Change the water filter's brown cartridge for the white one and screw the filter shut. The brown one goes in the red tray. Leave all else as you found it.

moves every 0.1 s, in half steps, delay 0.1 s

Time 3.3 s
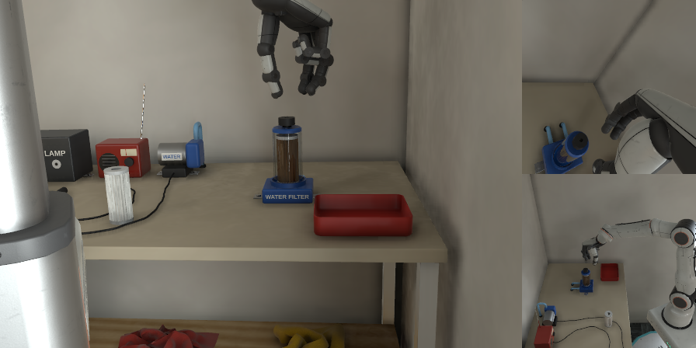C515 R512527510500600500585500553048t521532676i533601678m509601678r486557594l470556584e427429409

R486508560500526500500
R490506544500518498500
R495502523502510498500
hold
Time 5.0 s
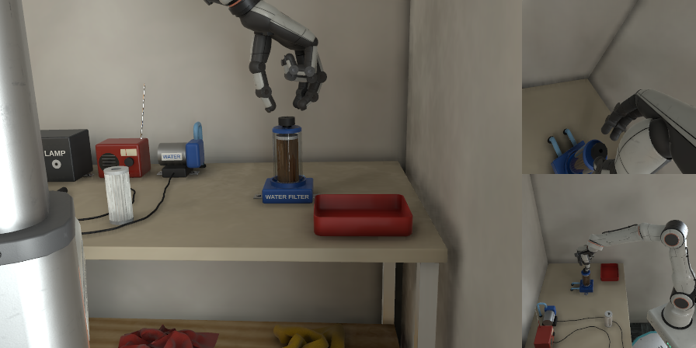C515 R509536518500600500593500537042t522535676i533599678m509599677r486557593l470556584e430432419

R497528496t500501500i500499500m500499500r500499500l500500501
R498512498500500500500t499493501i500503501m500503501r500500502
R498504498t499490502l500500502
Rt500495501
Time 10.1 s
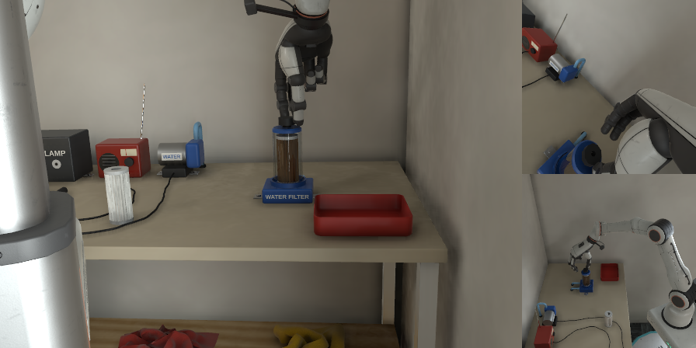C515 R513541525500600499487501599049t519528677i534599678m509599677r486557594l470556584e451441427

R522496424t502505499
R516498423t500499501
R497498464t500497501
R479500507
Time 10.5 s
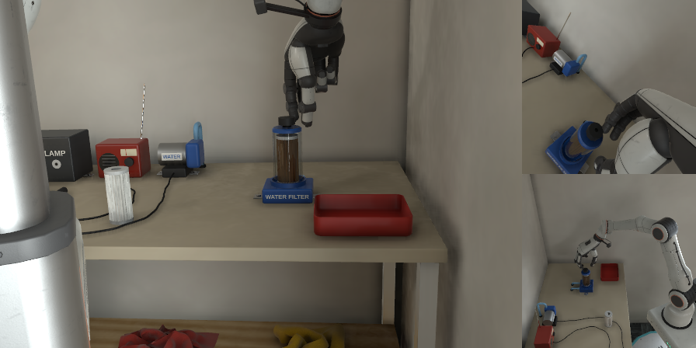C515 R518541511501600501488499599046t521536676i534607679m509599677r486557594l469555584e450438421

R456502518i500491499
R444500503i501491499
R440500492i501490499
R446500487i500489499
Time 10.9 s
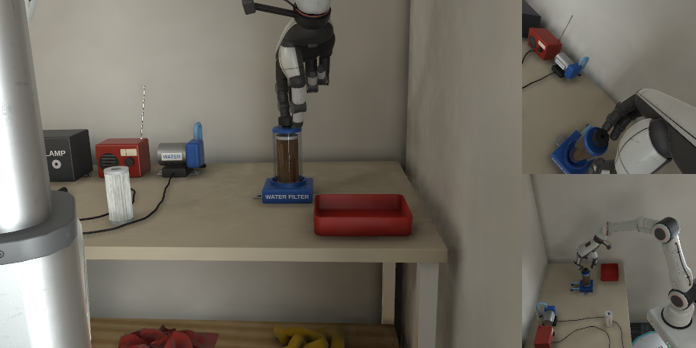C515 R511541514500600500488500599047t521534676i534605679m509599677r486557594l469555584e447437421

R456500474i499492499
R471500464i500501500m501491498
R486500498i500505500m500489498
R496500547m499487498
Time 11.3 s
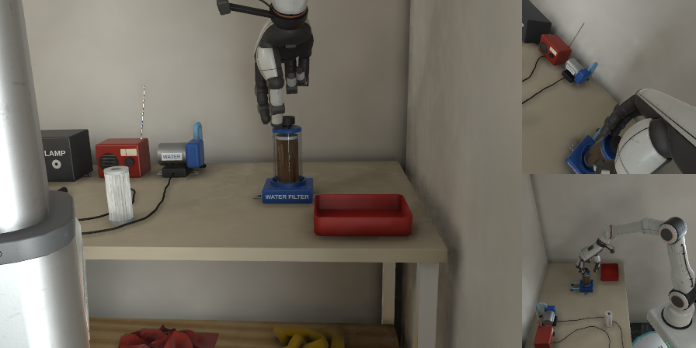C515 R502541510501600500487500599045t521534676i534594677m510607679r486557594l469555584e440433416

R502500578m499491498
R507500580m499498499
R511500539m500503500
R515498492t499501500m500505501
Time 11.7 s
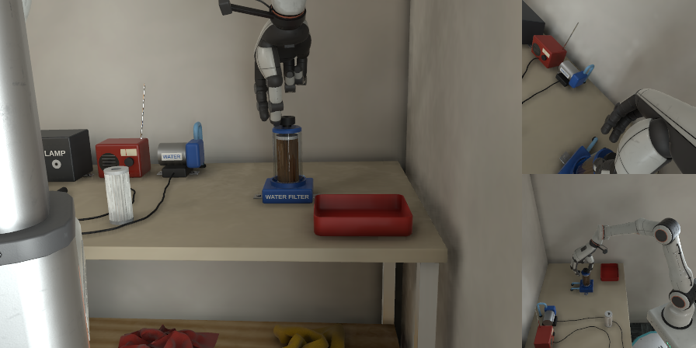C515 R503541522500600499487501599043t522533677i534599678m509594677r486557594l469555584e445437424

R525496476t496503500
R534498483t494500500
R538498499t493501500
R536498513t492504499
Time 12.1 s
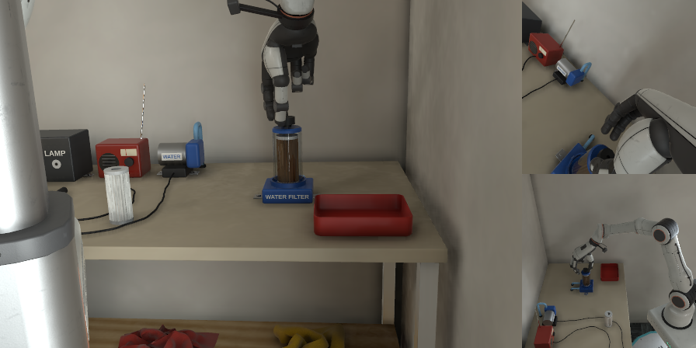C515 R508541520500600499487501599048t525530677i534599678m509599678r486557594l469555584e448438424

R524498529t493507499
R512498533t496508499
R514498496t500508499
R521498449502500500500t503507499
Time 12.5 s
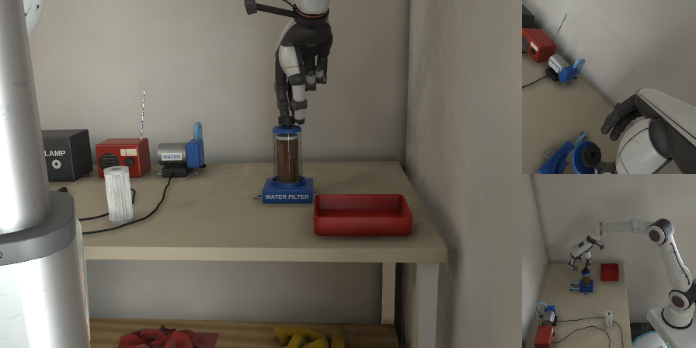C515 R513541525500600499487501599046t516531677i534599678m509599678r486557594l469555584e451441428

R524496420t504502499
R516496423t503498500
R497498466t502496501
R477502509t501497501i500494500
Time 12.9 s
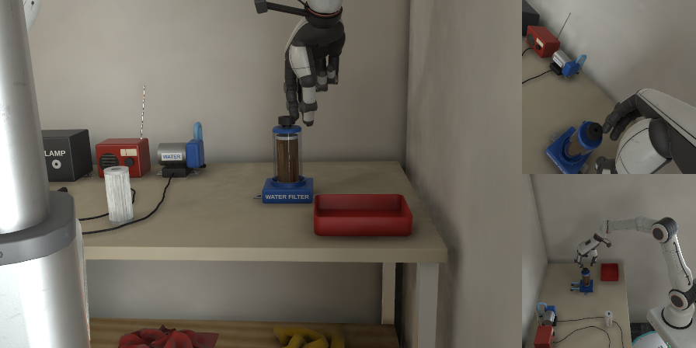C515 R518540512500600501487499599044t520537676i534605678m509599678r486557594l469555584e451438421

R454502518i501493499
R440500504i502494500
R438500492i501491499
R446500487i500490499
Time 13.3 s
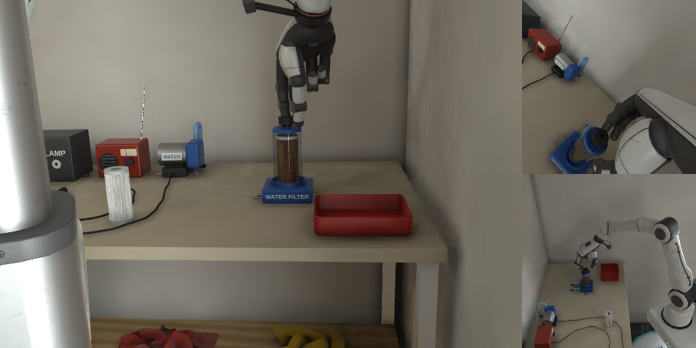C515 R511540514500600500488500599047t521534677i534605679m509599678r486557594l469555584e447437421

R456502474i500494499
R471502464i500501500m501491498
R486500498i500504500m500489498
R494500545m499488498
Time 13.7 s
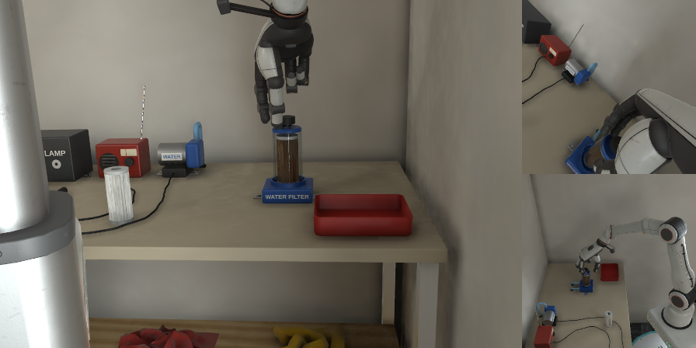C515 R502540510501600501487499599046t521534677i534595678m510607679r486557594l469555584e440433416

R502500578m499492498
R508500578m500499500
R512498541m500503500
R513496494m500504501
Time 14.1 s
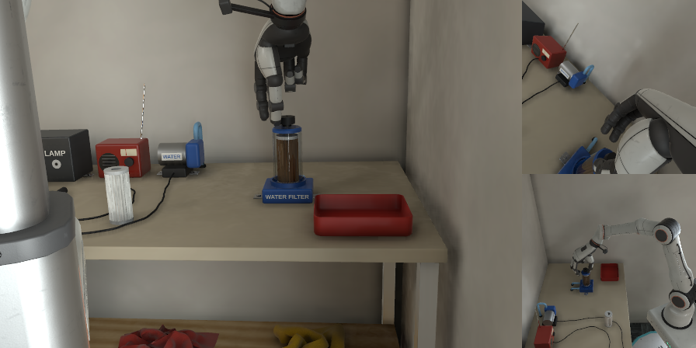C515 R503541522500600499487501599044t522532677i534599678m509595677r486557594l469555584e445437424

R525496476
R536498481t494501499
R538498499m500501500
R536498515t492504499
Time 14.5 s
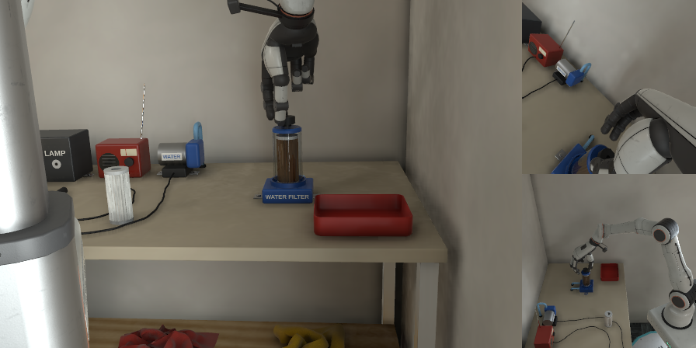C515 R507541520500600500487500599046t526531677i534599678m509599678r486557594l469555584e447438424

R524498529t494507499
R512498533t496509499
R512498496t500509499
R519498449
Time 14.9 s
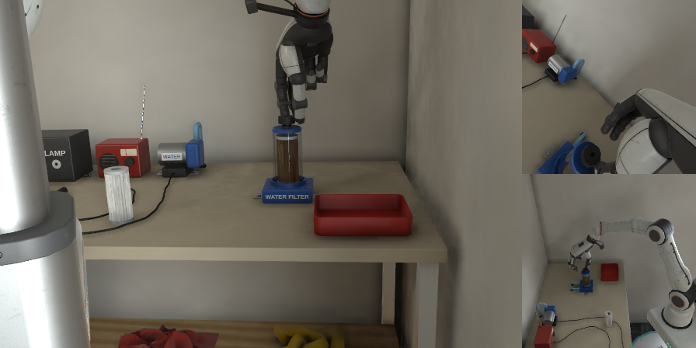C515 R513541525500600500487500599046t516532677i534599678m509599678r486557594l469555584e451441427

R524496420t503501500
R516496423t503497500
R498498468t503496501
R477502509
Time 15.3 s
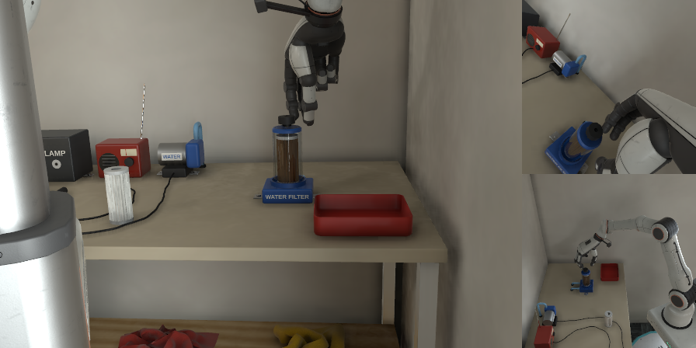C515 R518540512500600501487499599044t519537676i534605679m509599678r486557594l469555584e451438421

R456502518i500492499
R442500504i501493499
R438500490i501491499
R444500487i500490499
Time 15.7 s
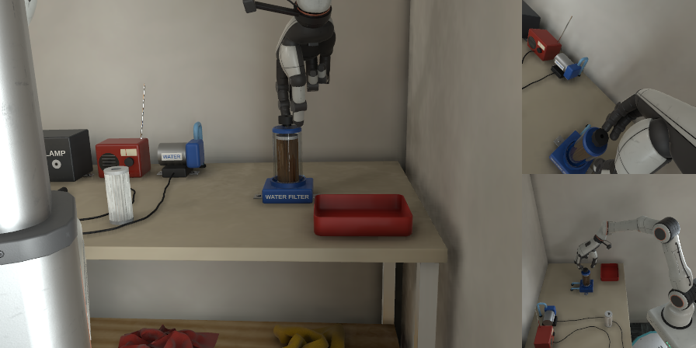C515 R510540514500600500488500599047t521534677i534603678m509601678r486557594l469555584e445435420

R456502476i499494499m500495499
R471500466i500501500m500491498
R488500498i500504501m500490498
R494500545m499488497
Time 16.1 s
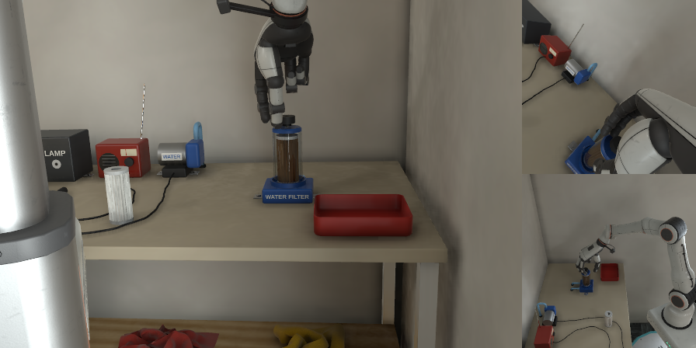C515 R502540510500600501487499599046t521534677i534595677m510607679r486557594l469555584e440433416

R502500578m499490498
R509498580i500501500m500499500
R511498539m500503501
R513498494m500504501
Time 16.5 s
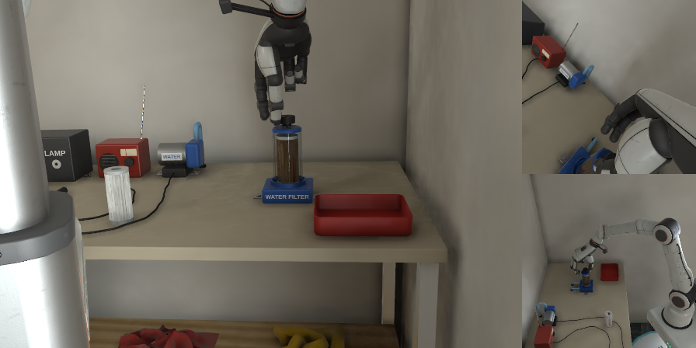C515 R503540522500600499487501599044t522532677i534599678m509595677r486557594l469555584e445437424

R525496476t496505499
R534498479t494503499m500502500
R528498480t493502499m500501500
R513500476t492504499
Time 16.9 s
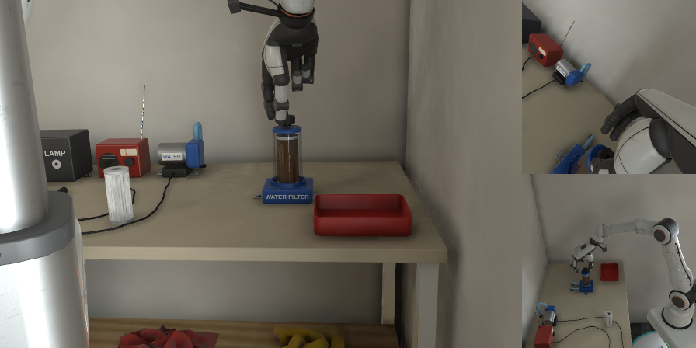C515 R507540520500600500487500599046t526531677i534599678m509599678r486557594l469555584e446437423

R502500482t495504499
Rt500501500
Rt503499500
hold
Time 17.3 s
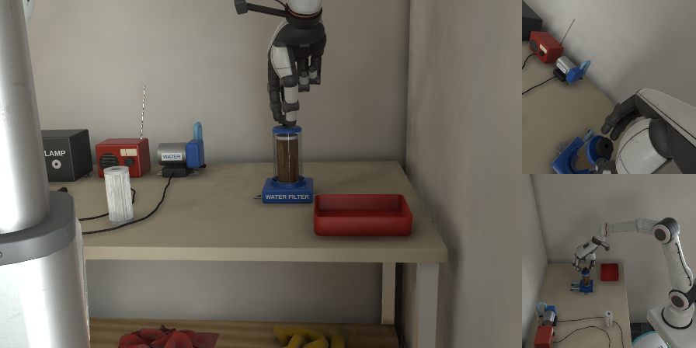C515 R509541517500600500487500599043t518535676i534599678m509599678r486557594l469555584e447437422

hold
R497498508
R497498521
R507498523
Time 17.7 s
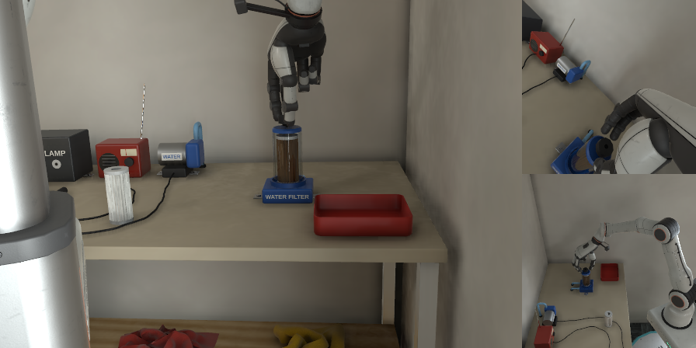C515 R509541518500600500487500599044t521534676i534599678m509599678r486557594l469555584e447437423

R521498521t500501500
R520498530t499505500
R512498533t500507500
R514498496t501509499
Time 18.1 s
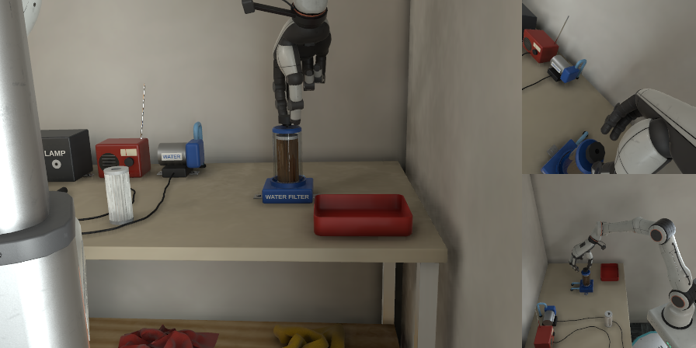C515 R513540523500600500487500599051t521527677i534599678m509599678r486557594l469555584e450440426

R520498451t503510499
R522496422t502506499
R516496423t500499500
R497498466t500497500
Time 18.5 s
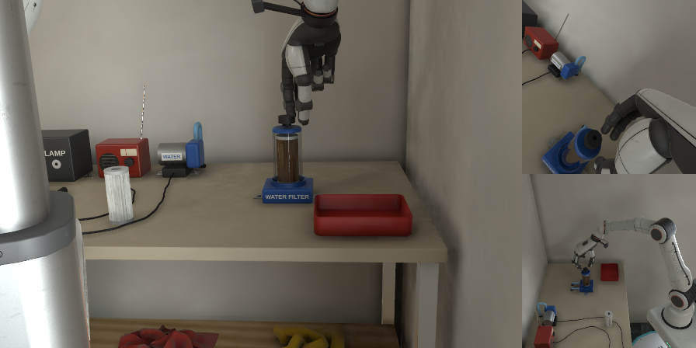C515 R517540516500600500487500599041t521537676i534599678m509599678r486557594l469555584e451439423

R477502509i500493499
R456502518i501490498
R446500501i501491498
R442500490i501490498
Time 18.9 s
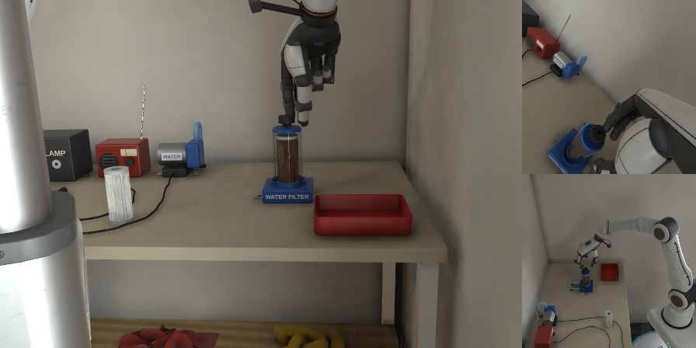C515 R513540514500600501488500599047t521534676i534605679m509599678r486557594l469555584e447436421

R446500487i500489498
R456500474i499493499
R471500464i500501501m501491498
R486500498i500504501m500489497
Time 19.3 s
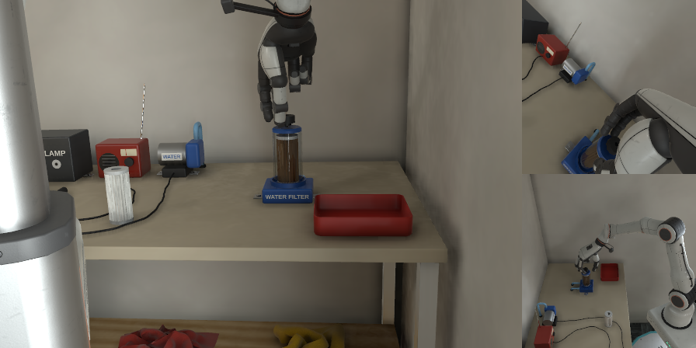C515 R504540512500600501487500599045t521534676i534594677m509607680r486557594l469555584e441434417

R494500547i500505501m499487497
R502500578
R509500580m500499500
R511498537m500503501
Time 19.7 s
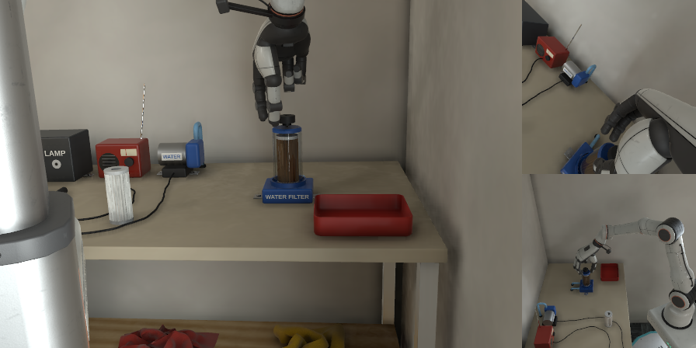C515 R502540519500600500487500599042t521534676i534599678m509595677r486557594l469555584e443435421

R513496492t499501500m500504501
R525496476t496503500m500503501
R536496481t494501500
R538496499m500501500
